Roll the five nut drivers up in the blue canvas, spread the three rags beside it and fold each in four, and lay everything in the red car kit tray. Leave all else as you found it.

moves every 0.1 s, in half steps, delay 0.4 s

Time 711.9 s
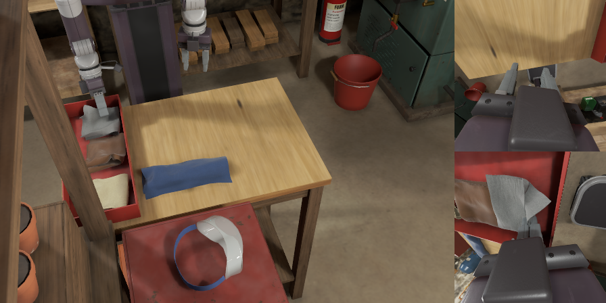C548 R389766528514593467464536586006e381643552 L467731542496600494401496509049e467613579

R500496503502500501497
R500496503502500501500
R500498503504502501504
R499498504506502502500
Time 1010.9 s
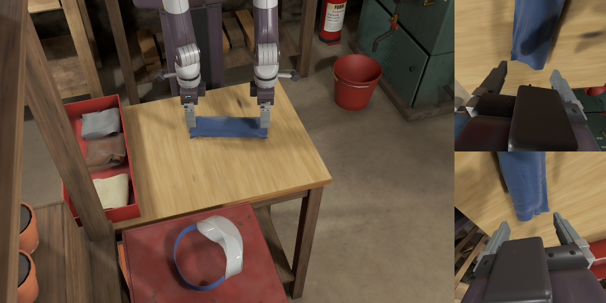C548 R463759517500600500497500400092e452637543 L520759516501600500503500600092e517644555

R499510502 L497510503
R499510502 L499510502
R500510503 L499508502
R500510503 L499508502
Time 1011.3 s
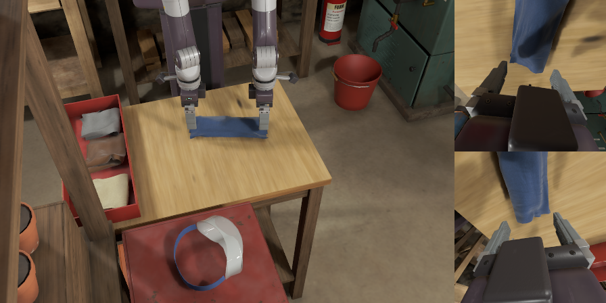C548 R464761517500600500499500400092e452639542 L519761516501600500501500600092e516645555

R499510502 L499510502
R499510502 L499510502
R500508500 L499510502
R500508500 L499508502
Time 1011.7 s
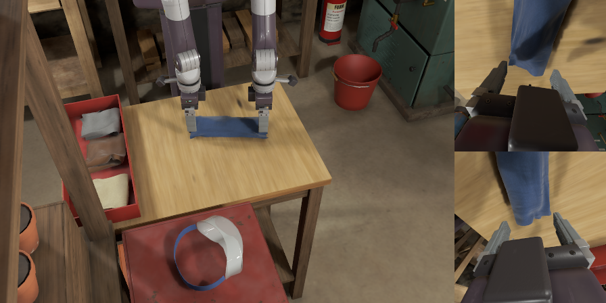C548 R463763517500600500499500400092e452641541 L519764516501600500501500600092e516648554

R500510503 L499508502
R500508503 L499508502
hold
R499500502
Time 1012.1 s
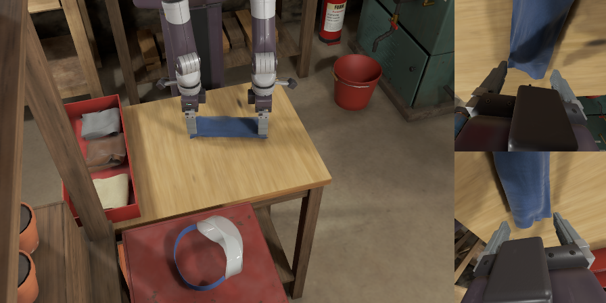C548 R463766517500600500499500400092e453644541 L519766516501600500501500600092e516650554

hold
hold
hold
R501500498 L500500500
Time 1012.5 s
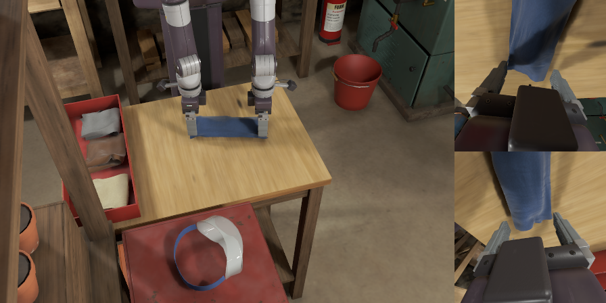C548 R464767517500600500499500400092e453645540 L519768516501600500501500600092e516652553

R503504497 L500504497
R500506497 L500506497
R500506497 L500506497
R500508500 L500508500
R500508503 L500510503
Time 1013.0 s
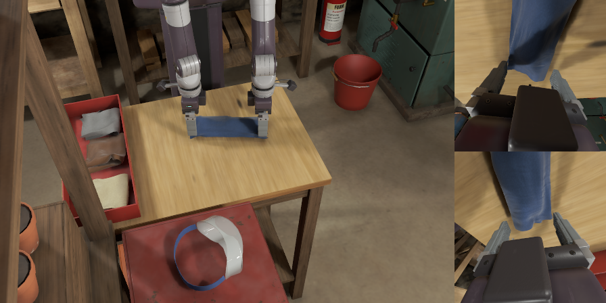C548 R464768516500600500499500400092e453646540 L519768516501600500501500600092e516652553

R500510503 L500510503
R500508500 L499508502
R499506502 L499506502
R499504502 L499504502
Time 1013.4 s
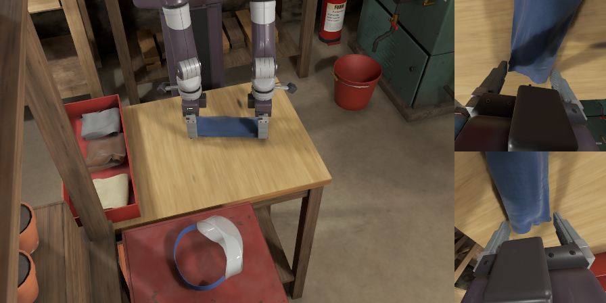C548 R464769516500600500499500400092e453648540 L519770515501600500501500600092e516654553

hold
hold
hold
hold
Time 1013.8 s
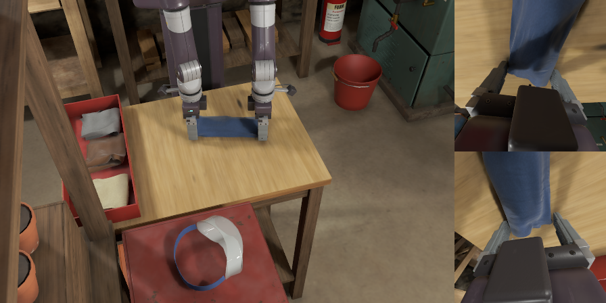C548 R464772516500600500499500400092e453649540 L519772515501600500501500600092e516656553

R500500503 L500500503
hold
R499500502
R499500502 L499500502
hold
R500500503
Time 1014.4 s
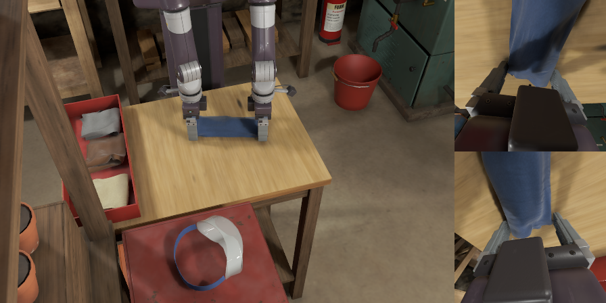C548 R464772516500600500499500400092e453650539 L519772515501600500501500600092e516656553

hold
R499500502500500500494 L500500503500500500495
R500500503
R499500504500500500493 L500500506500500500493
R499500504
R500500506500500500493 L500500506500500500493
R500500506
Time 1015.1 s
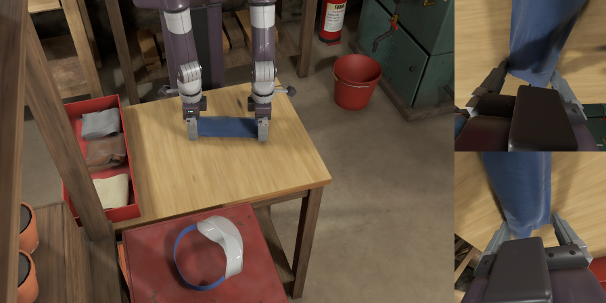C548 R464772516500600500499500400086e453650539 L519773515501600499501501600086e516657553

R499500504500500500493 L500500506500500500493
R499500504 L499500507
R499500507500500500493 L499500507502500501492
hold
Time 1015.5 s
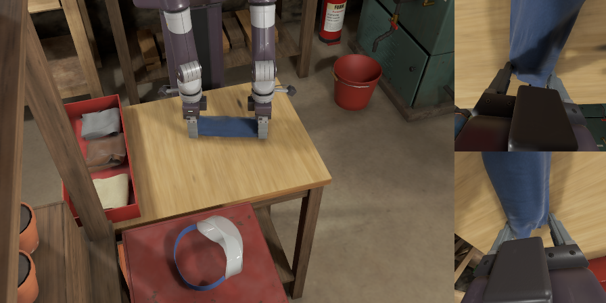C548 R464772516500600500499500400072e454650540 L519773516501600499501501600073e516656553

R499500504502500501493 L500500506501500498493
R499500504
R499500507500500500492 L499500507500500500493
hold
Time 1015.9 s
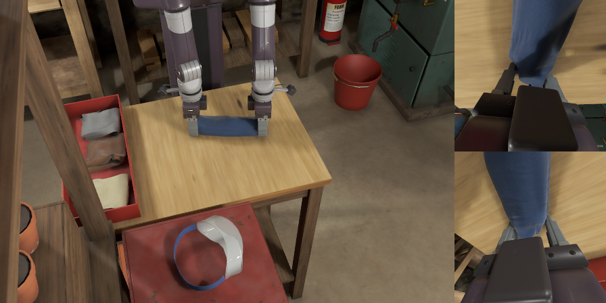C548 R464773517500600499499499400059e454650540 L519773517501600499501501600058e516656553

hold
R499500504 L499500504
hold
hold
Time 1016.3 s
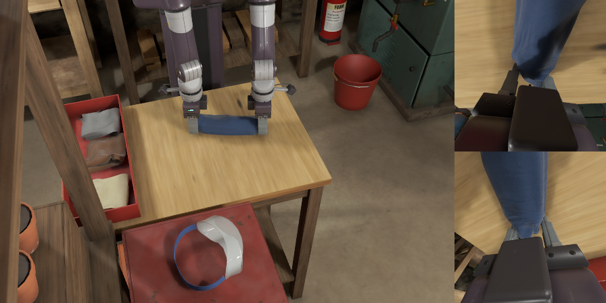C548 R464773517499600499499499400044e454650540 L519773517501600499502501600044e516655553

hold
hold
hold
R499500502501500498496 L500500503502500501495
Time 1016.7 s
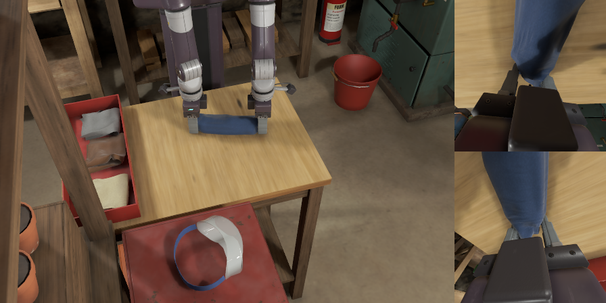C548 R464773518499600499499499400044e454650540 L519773518501600499501501600044e516655553

R500500503
hold
hold
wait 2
R499498502
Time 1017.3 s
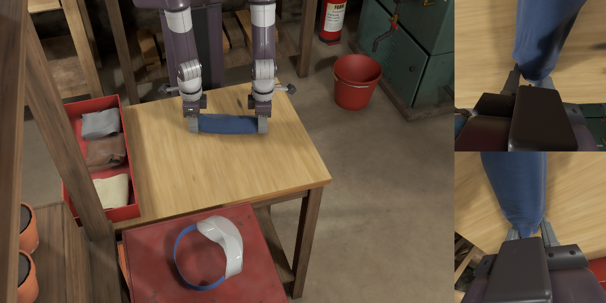C548 R464773518500600500499500400040e454650540 L519773518500600499502501600039e516655553

hold
R500500500
hold
hold
L499500502
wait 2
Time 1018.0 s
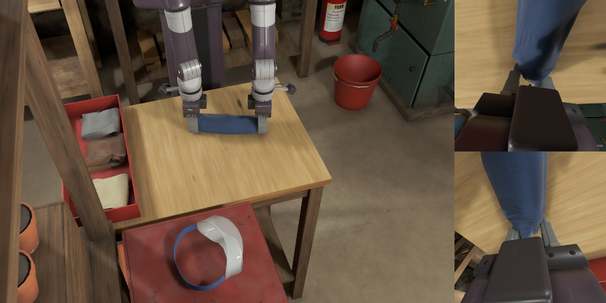C548 R464773518500600500499500400040e454650540 L519773518500600499502501600039e516655553

R500500503
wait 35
R499502502500500500496 L500498503500500500496
R500500503 L499500504
R500500503500500500497
hold
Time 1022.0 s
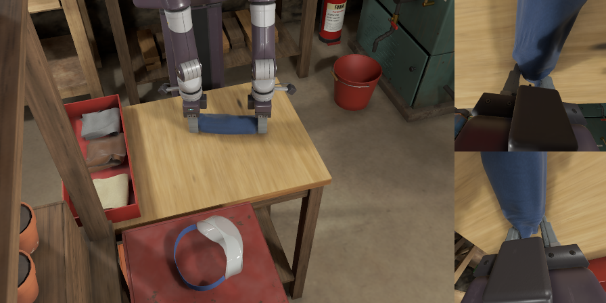C548 R464773518500600500499500400040e454650540 L519773518500600499501501600039e516655553

hold
hold
hold
hold
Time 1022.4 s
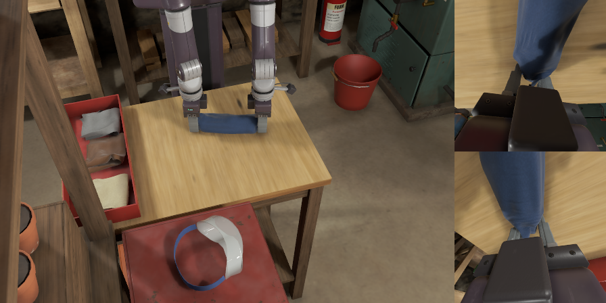C548 R464773518500600499499499400033e454650540 L519773518501600499501501600035e516655553

R500500503500500500503
hold
hold
R499500502500500500497
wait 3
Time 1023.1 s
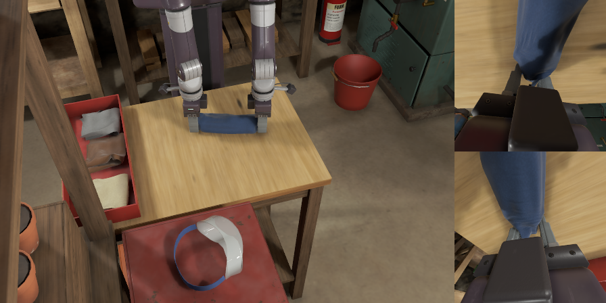C548 R464773518500600499499499400036e454650540 L519773518501600499501501600035e516655553

L499498502
hold
R500500500501500498503 L499500502
hold
R499500502500500500497
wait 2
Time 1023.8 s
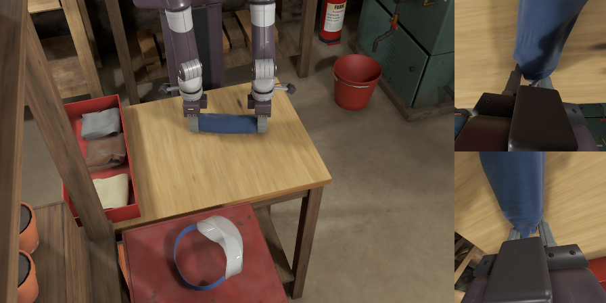C548 R464773518499600499499499400033e454650540 L519773518501600499501501600035e516655553

hold
hold
hold
hold
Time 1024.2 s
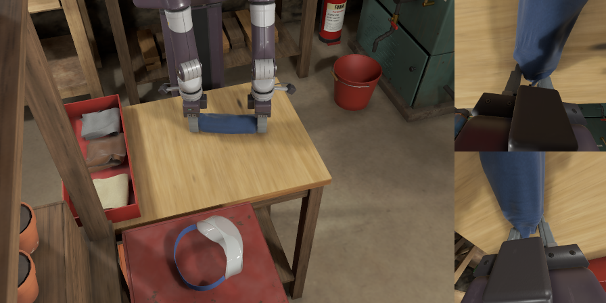C548 R464773518500600500499500400033e454650540 L519773518501600499501501600035e516655553

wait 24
R500498503500500500497 L499500502500500500496
R500500503
L500500503500500500497
hold
hold
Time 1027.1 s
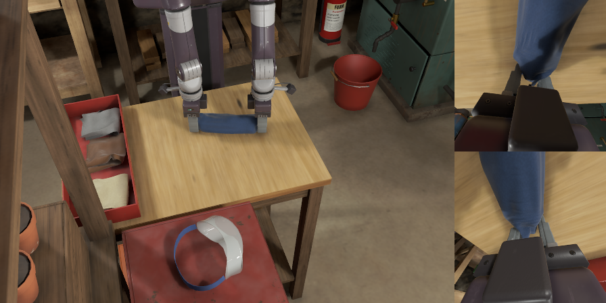C548 R464773518500600500499499400033e454650540 L519773518501600499501501600034e516655553

hold
R500500503500500500496 L500500503500500500497
L499500504
hold
hold
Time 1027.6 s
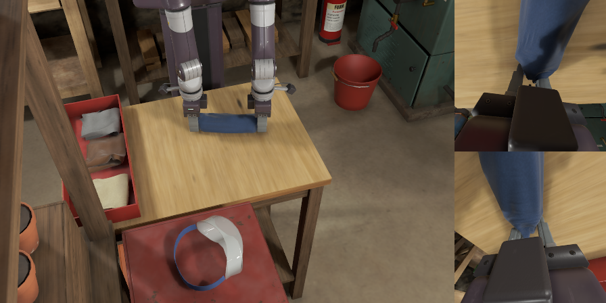C548 R464773518500600499499499400030e454650540 L519773518501600499501501600029e516655553

R500498503500500500496 L500500503502500501496
L499500504
R500500503501500498497
hold
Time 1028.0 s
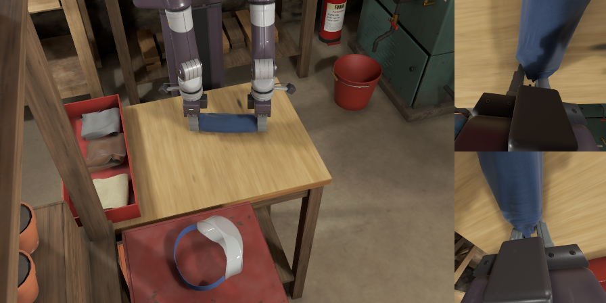C548 R464773518499600499499499400027e454650540 L519773518501600499501501600026e516655553

R500500503500500500500
hold
R500500503500500500497 L499502502500500500496
L499500502
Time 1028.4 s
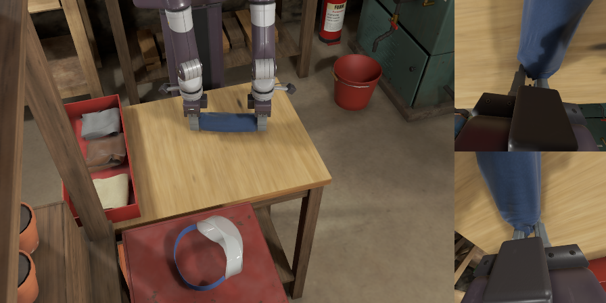C548 R464773519500600500499500400020e454650540 L519773518500600499501501600022e516655553

L499500504
L499500504501500498497
hold
L499500502500500500500
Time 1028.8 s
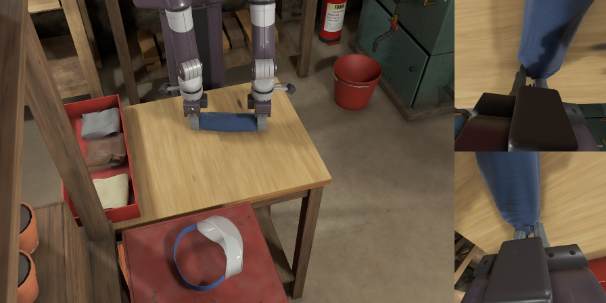C548 R464773519500600500499500400017e454650540 L519773518500600499501501600018e516655553

hold
hold
L499500504
R500500503 L499500504500500500503
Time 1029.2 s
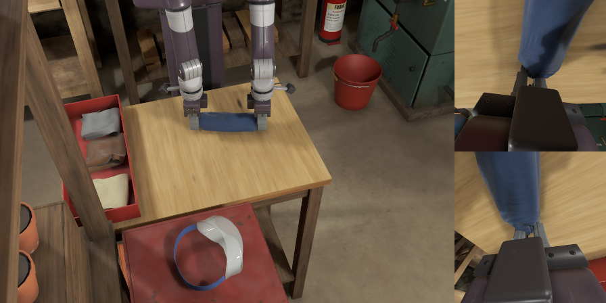C548 R464773519500600500499500400017e454650540 L519773518501600499501501600016e516655553

R500500506 L499500507
R501500508 L498500509
R501500508 L498498509500500500497
L499498507
R500500506 L499498504
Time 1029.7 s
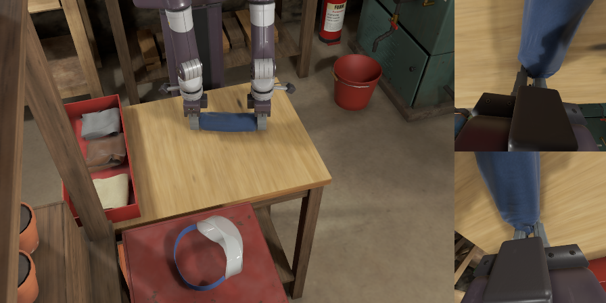C548 R464773519500600500499500400017e455650540 L519773518501600499501501600019e516655553

L499498504
hold
hold
hold
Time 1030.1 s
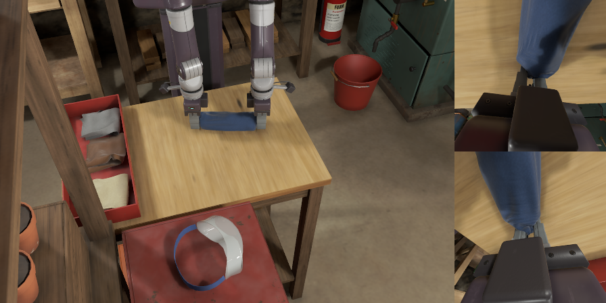C548 R465773520500600500499500400017e455649541 L518773520501600499501501600016e516654553

hold
R499500504500500500492 L499500502500500500494
R500500506500500500491 L497500503500500500492
R500500506 L499498504500500500495
L499498504
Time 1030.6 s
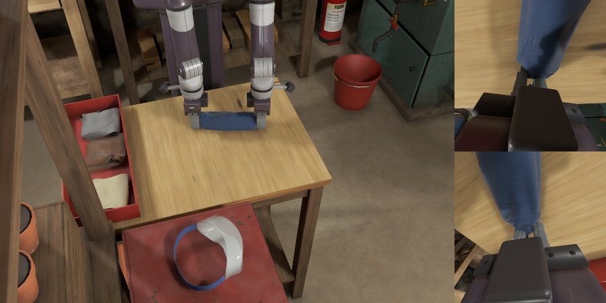C548 R465773520500600500499500400017e455649541 L518773520501600499501501600016e516654553

hold
hold
hold
hold
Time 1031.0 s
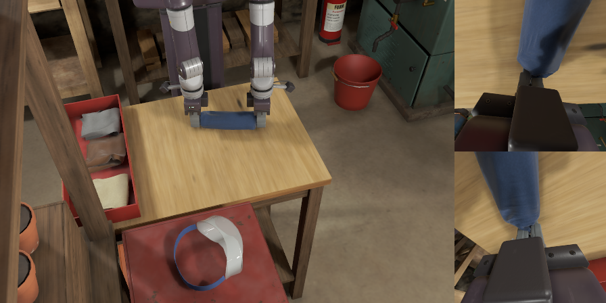C548 R465773520500600500499500400008e455649541 L518773520501600499501501600006e516654553

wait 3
R499498504
R499496504 L499496502
R500492503 L499492502
R502490501 L499490502
R502490501 L499490502
R500490500 L499488502
R499488502 L499486502
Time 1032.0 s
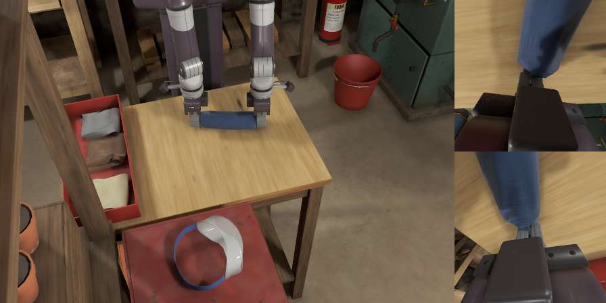C548 R465772521500600500499500400008e455649541 L518773521501600499501501600006e516654553

R499486502 L499486502
R500486503 L499486502
R500488503 L500488503
R499490502 L500492503
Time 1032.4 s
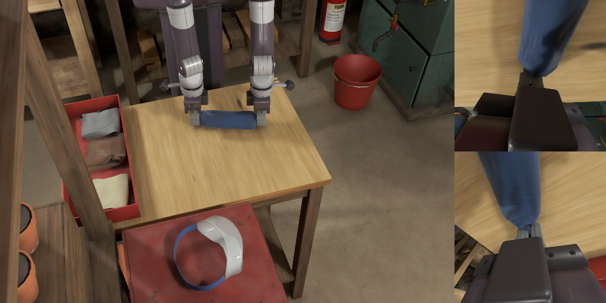C548 R465771521500600500499500400008e455647541 L518771521501600499501501600006e515652554

L499494502
R500496500 L499494502
hold
hold
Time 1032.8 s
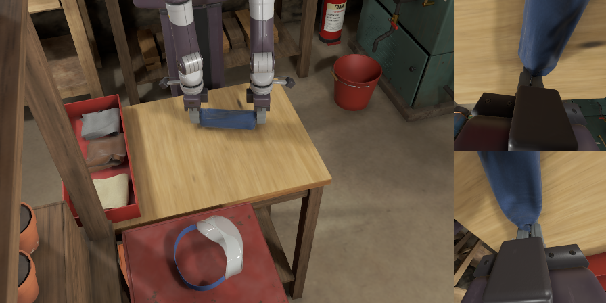C548 R465768521500600500499500400008e455645542 L518768521501600499501501600006e515650554

hold
hold
hold
hold
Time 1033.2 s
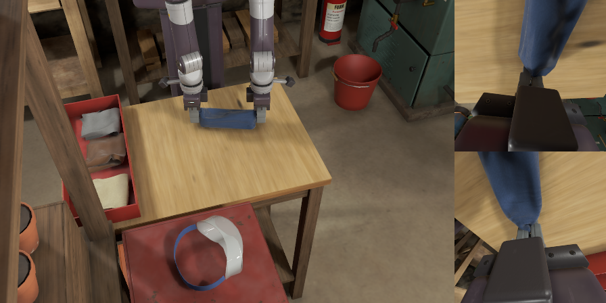C548 R465768521500600500499500400008e455645542 L518768521501600499501501600006e515649554

hold
hold
hold
hold
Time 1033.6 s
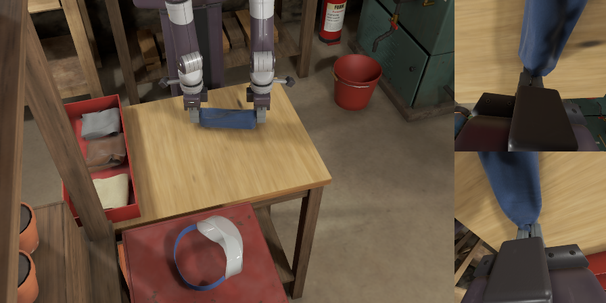C548 R465768521500600500499500400008e455645542 L518768521501600499501501600006e515649554

hold
hold
hold
hold
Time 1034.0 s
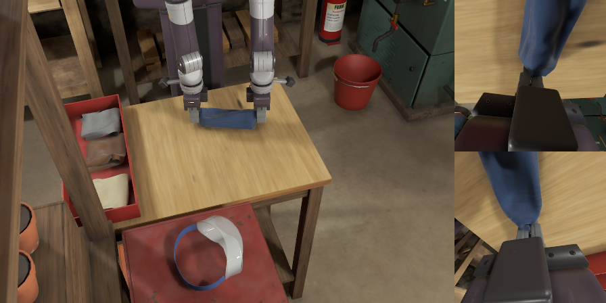C548 R465768521500600500499500400008e455645542 L518768521501600499501501600006e515649554

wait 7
R500496503
R500494503 L499494502
R500490503 L499490502
R499490502 L500488503
R499488502 L500488503
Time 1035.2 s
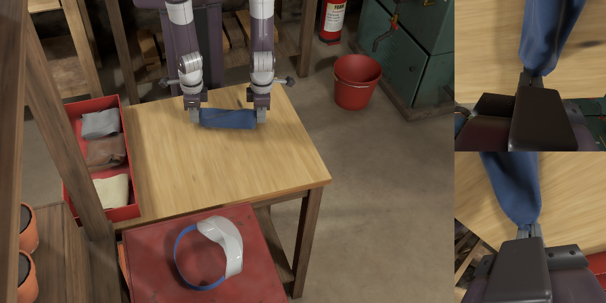C548 R465768521500600500499500400008e455645542 L518768521501600499501501600006e515649554

R499488502 L500488503
R500488503 L499488502
R500490503 L499488502
R500492503 L499490502
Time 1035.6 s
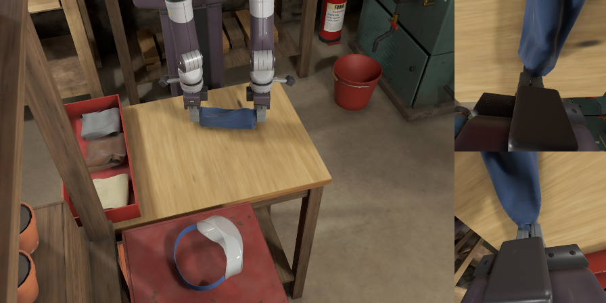C548 R465766521500600500499500400008e455643542 L518766521501600499501501600006e515648554

R499492502
L500496503
hold
hold
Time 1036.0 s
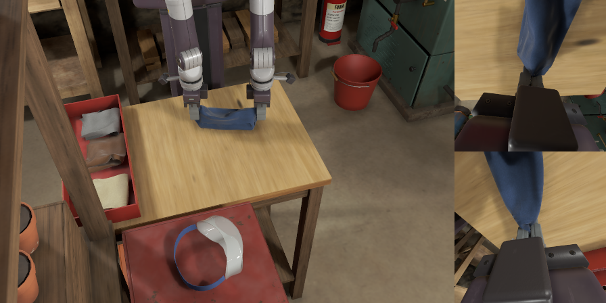C548 R465764521500600500499500400008e454641543 L518765521501600499501501600006e515646555

hold
hold
hold
hold
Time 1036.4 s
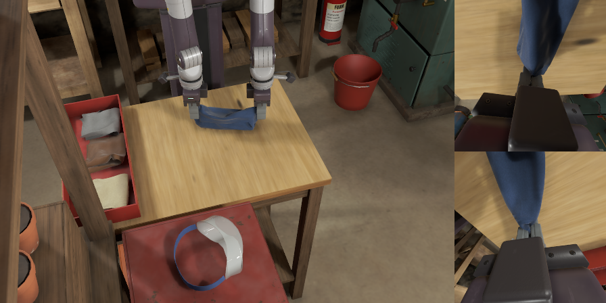C548 R465764521500600500499500400008e454641543 L518764521501600499501501600006e515646555

R500496503 L499496502
R500494503 L499492502
R499492502 L499490502
R499492502 L499492502
R499492502 L500492503
R502490501 L502490501
R502490501
R499494502 L499494502
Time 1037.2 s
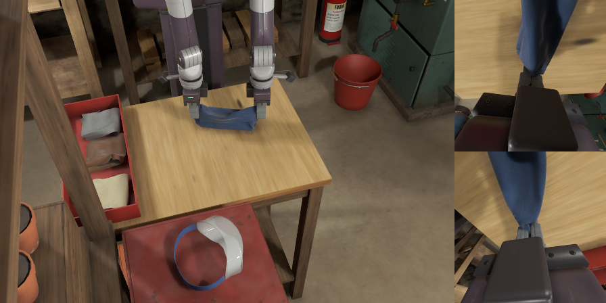C548 R465763521500600500499500400008e454640543 L518763521501600499501501600006e515645555

R499496502
L499496502
hold
hold
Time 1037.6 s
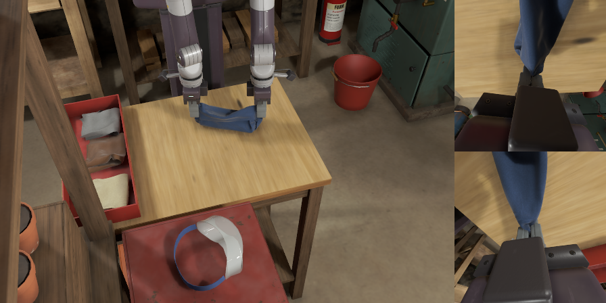C548 R465761521500600500499500400008e454639543 L518762521501600499501501600006e515644555

hold
hold
hold
hold
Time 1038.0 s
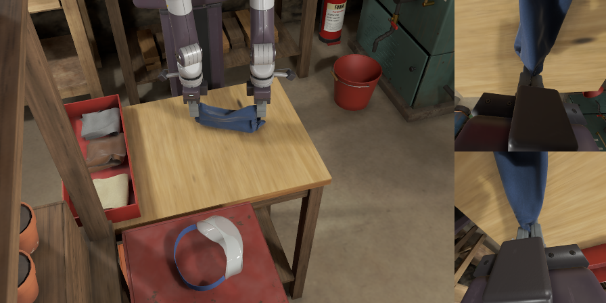C548 R465761521500600500499500400008e454639543 L518761520501600499501501600006e515644555

hold
R500500497 L500500497
R500500494 L500502494502500501500
R499502492 L499502492
R499502492 L499502492
R499502492 L499504492499498502500
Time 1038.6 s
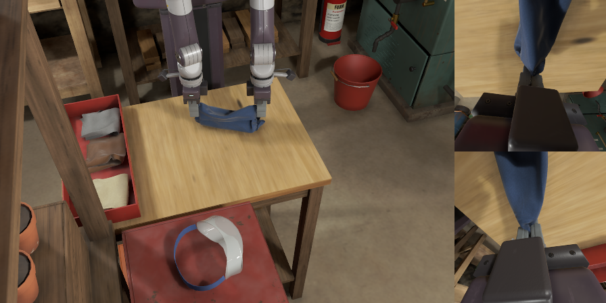C548 R465761521500600500499500400008e454639543 L518761520501600499501501600006e515644555

R499502492 L499504492
R499504492 L501504493
R499504492 L500504494
R499506492 L500504494
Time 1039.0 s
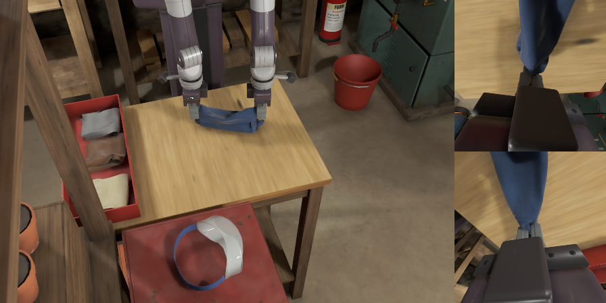C548 R465762519500600500499500400008e454640543 L518762519500600500501500600006e516646555

R499506492 L499504492
R501506493 L499504492
R500506494 L500506494
R500506494 L500506494
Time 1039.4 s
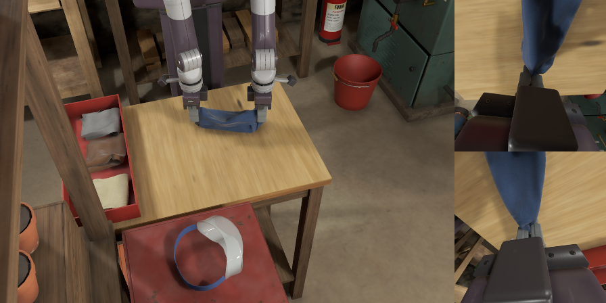C548 R465763517500600500499500400008e453642542 L518764517500600500500500600006e516648554

R500506494 L500504494
R500506494 L500504494
R500508494 L500506494
R500508494 L500506494
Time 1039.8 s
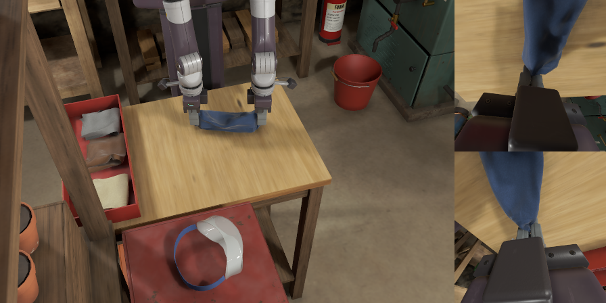C548 R465765515500600500499500400008e453644541 L518765515500600500500500600006e516650554

R500506494 L500504494
R500504497 L498502496
R500502500 L500502500
hold
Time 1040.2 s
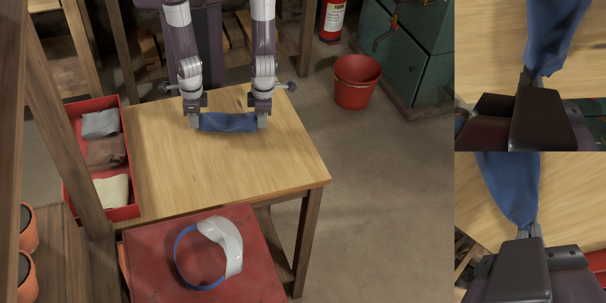C548 R465767513500600500499500400008e453646540 L518767513500600500500500600006e516652553

hold
L499498502
hold
hold
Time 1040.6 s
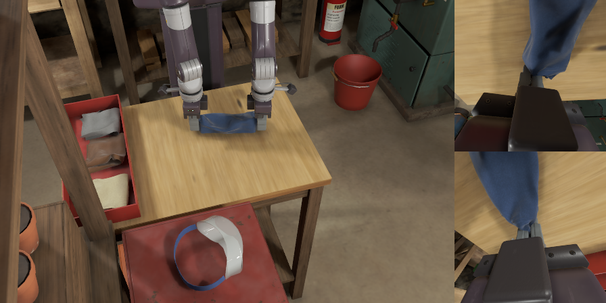C548 R465768512500600500499500400008e453648540 L518768512500600500500500600006e516654553

R499500502
R497500500 L502500501
R497500497 L504500498
R495502496 L507502498
R493504496 L508504496
R493504496 L508504496
